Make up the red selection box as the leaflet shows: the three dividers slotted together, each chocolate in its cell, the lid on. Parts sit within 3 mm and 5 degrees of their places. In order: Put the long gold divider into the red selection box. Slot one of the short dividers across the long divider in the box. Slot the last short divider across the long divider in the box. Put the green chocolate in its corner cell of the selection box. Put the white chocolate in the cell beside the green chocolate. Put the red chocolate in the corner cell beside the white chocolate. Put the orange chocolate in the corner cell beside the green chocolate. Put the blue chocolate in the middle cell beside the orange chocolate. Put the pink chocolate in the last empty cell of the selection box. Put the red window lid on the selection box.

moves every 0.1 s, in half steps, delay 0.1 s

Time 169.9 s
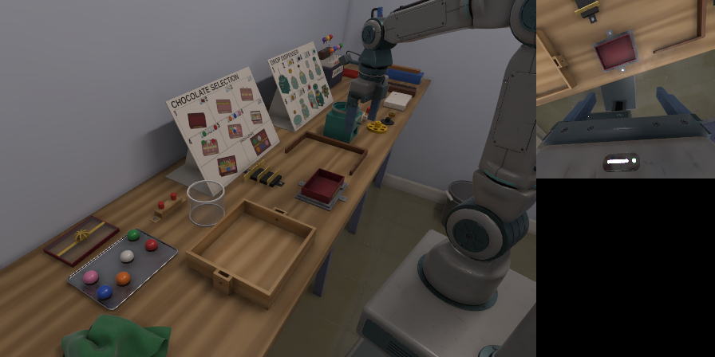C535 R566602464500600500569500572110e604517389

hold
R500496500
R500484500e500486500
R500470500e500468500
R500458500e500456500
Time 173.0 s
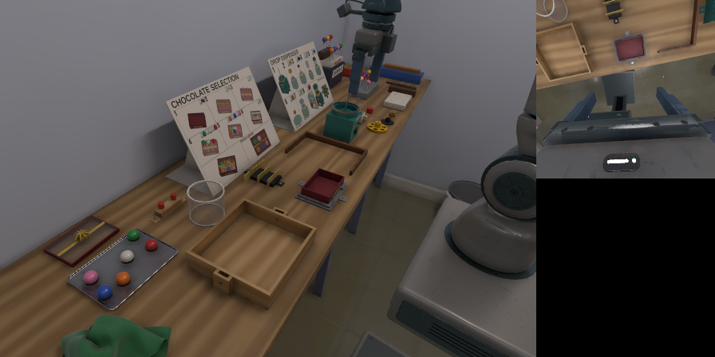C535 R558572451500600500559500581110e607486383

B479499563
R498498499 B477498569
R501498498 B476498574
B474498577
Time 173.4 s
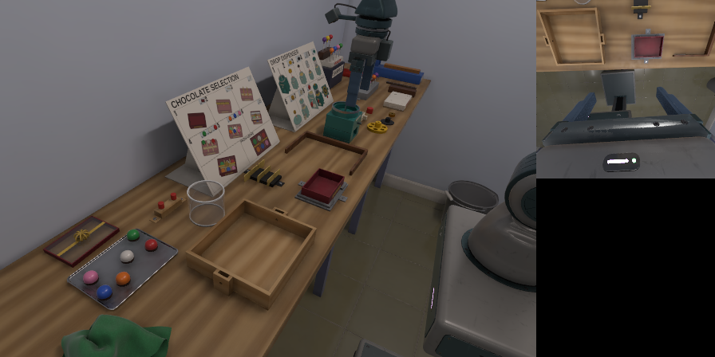C535 R551571432501600500543500590110e611486374

R500500500 B473498579
B473498582
B472498585
B472497586
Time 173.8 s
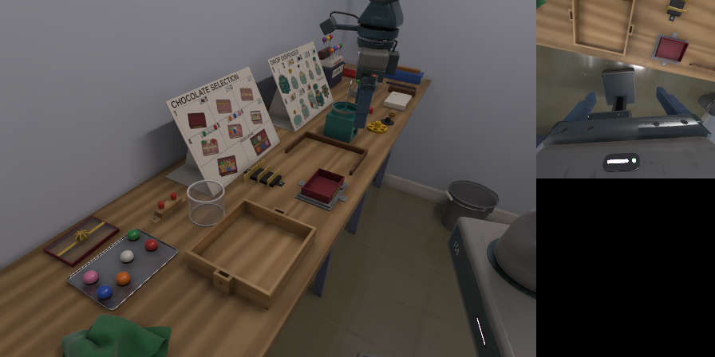C535 R547571404501600500518500598110e621486363

B471497587
B471497586
B472497582
B473497582
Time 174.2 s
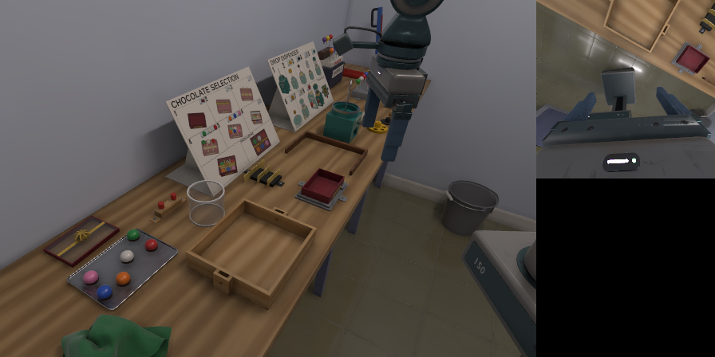C535 R549571379501600500495500600110e630486357

B473498580
B474498577
B475498574
B476498572
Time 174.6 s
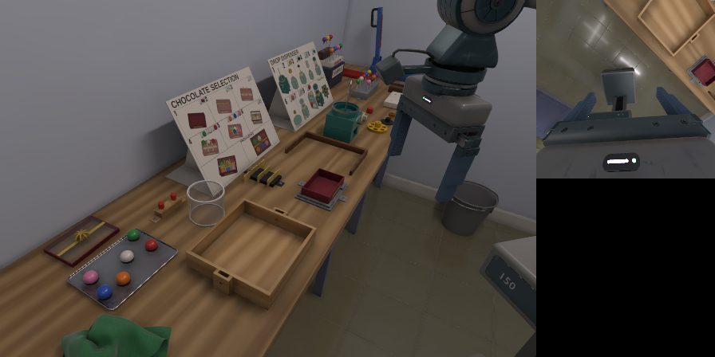C535 R558571355501600500472500596110e641486352

B478498566
B480498561
B482498555
B483498549
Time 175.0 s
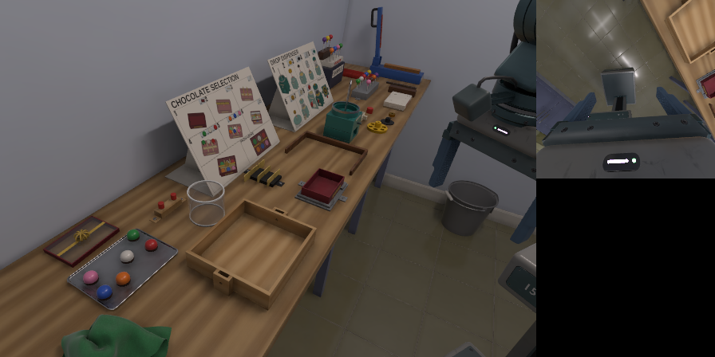C535 R571571334500600500451500587110e654486351

R499500502 B486499542
B488499536
B491499529
B493499523
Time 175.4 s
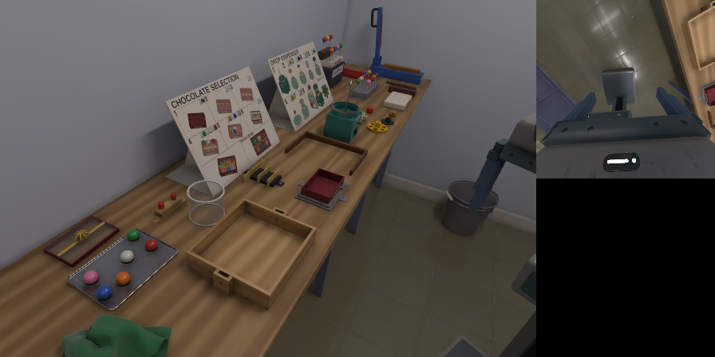C535 R579571325500600500441500581110e660486351

B495499516
R497500501
B501499500
B507499492
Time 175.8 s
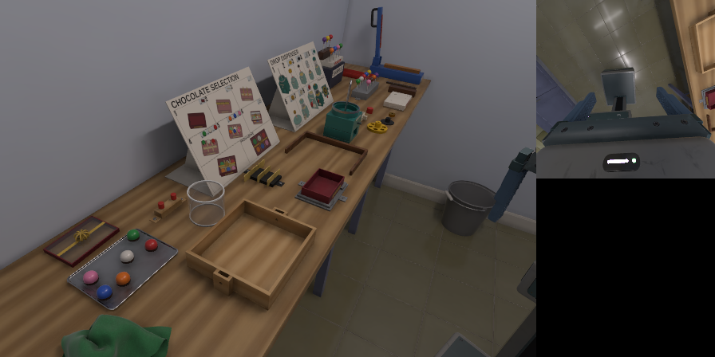C535 R582571323500600500438500579110e661486351

B513499483
B519499476
B524499469
R499500502 B529498463
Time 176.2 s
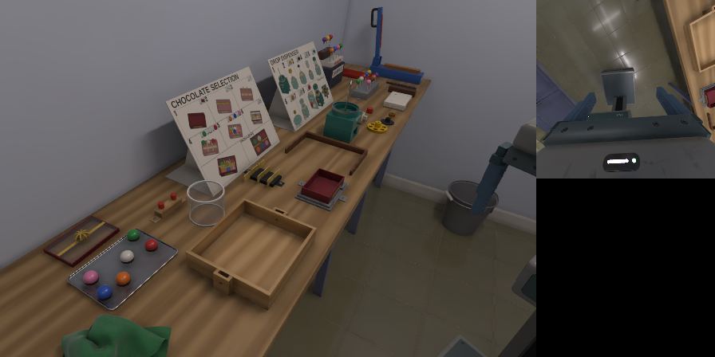C535 R576571326500600500443500582110e656486350

B534498455
B539498449
B543497442
B547497435
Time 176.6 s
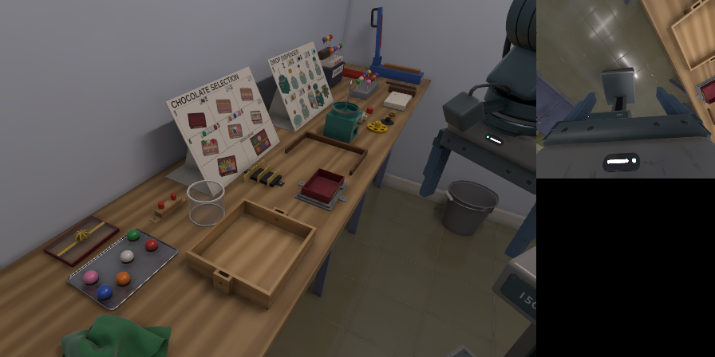C535 R558571335500600500457500590110e638486345

B550497430
B553496427
R499500502 B554496422
B556496420
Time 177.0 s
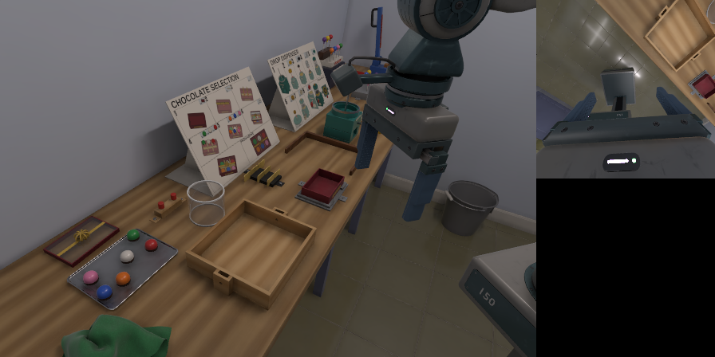C535 R538571349500600500475500597110e622486344

B557496420
B557496418
B556495418
B555495419
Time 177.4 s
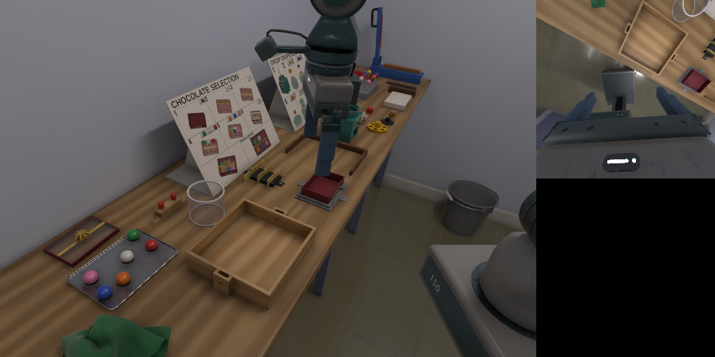C535 R518571373501600500499500600110e598486347

B554496422
B552496427
B549496431
B546497435
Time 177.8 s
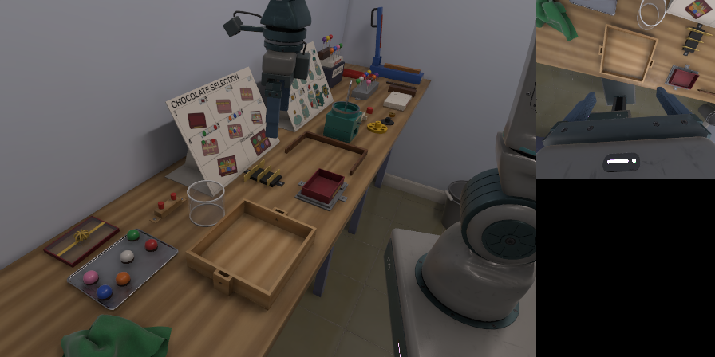C535 R505571400501600500523500597110e576486356

B542497442
B538498448
B533498455
B528499464
